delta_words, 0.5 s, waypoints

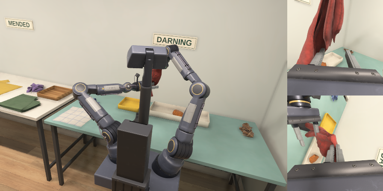R 120 321 1289, -30 66 69, -27 -75 61, 5. L 120 464 1289, 92 0 40, 40 0 -92, 60. Base. Camera 861, 3 40 92, 100 -8 0

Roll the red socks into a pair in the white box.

R right 0 tipaway 0 open 1 L right 0 tipaway 0 B500500500
